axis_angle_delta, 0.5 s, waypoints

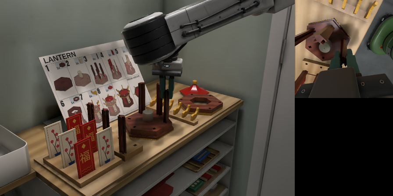R 686 17 145, 0 0 -100, -86 -51 0, 17. Base. Camera 91 784 527, 62 -69 -38, -75 -66 -1

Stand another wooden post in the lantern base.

position: 0.0 -0.1 -0.1; rotation: -0.47 -0.88 0.11 0.1; gripper: 2.9
base: 0.0 0.0 0.0
